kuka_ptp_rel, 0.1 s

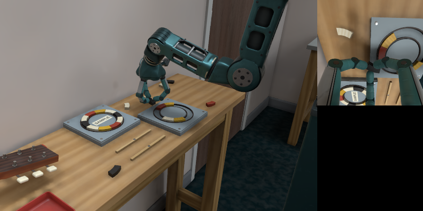R joints -6 1 108 -25 -77 -141, 437 -8 44, 1 0 -100, -83 55 -1, 18, tips 0 -16 135, 15 9 137, -16 9 137. Torso joints 771. Base. Camera -85 801 508, 46 -77 -45, -85 -53 3

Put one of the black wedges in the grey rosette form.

PTP_REL {A1 -2.53, A2 -2.45, A3 2.19, A4 -1.24, A5 -0.90, A6 2.29}
GRIP(3.5)
